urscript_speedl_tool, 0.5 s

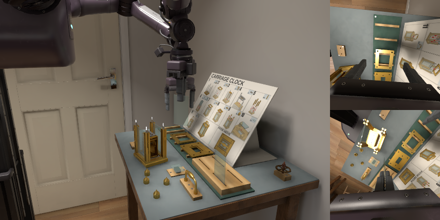R 52 177 750, 0 100 0, 50 0 86, 2. L 61 264 957, 0 100 -1, 95 0 32, 98. Base. Camera 411, 0 28 96, 100 0 0

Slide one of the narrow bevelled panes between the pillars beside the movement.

speedl(in_tool([0.168, -0.020, -0.059, 0.00, -0.01, -1.42]), a=5) # right
rq_move(255) # right
speedl(in_tool([0.000, 0.000, 0.000, 0.00, 0.00, 0.00]), a=5) # left
rq_move(29) # left
set_base([0.000, 0.000, 0.000])
